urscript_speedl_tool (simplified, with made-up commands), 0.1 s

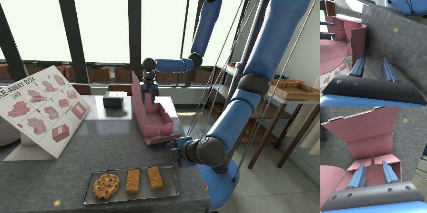R -46 406 783, -1 100 0, 95 1 31, 49. L 74 434 425, -36 68 64, 22 73 -65, 46. Base. Camera 489, 3 48 88, 100 -7 0

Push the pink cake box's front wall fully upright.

right: speedl(in_tool([0.000, 0.000, 0.000, 0.00, 0.00, 0.00]), a=5)
right: rq_move(120)
left: speedl(in_tool([0.030, -0.107, 0.116, 0.50, -0.01, -0.06]), a=5)
left: rq_move(70)
set_base([0.000, 0.000, 0.00])
